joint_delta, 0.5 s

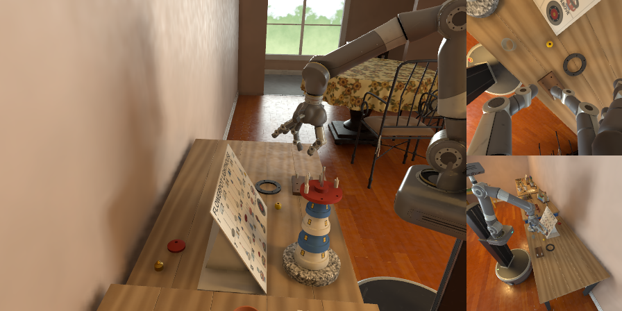R joints -1 6 11 117 -20 64 9, 498 79 238, 6 -1 -100, 97 -23 6, 24, tips 0 -24 176, 30 124 157, 0 23 178, -30 124 157. Torso joints 645. Base. Camera 72 1185 759, 50 -75 -43, -83 -56 1

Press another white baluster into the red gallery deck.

R558602443479516394512501t500500500i500499501m500500500r500500500 B500500500
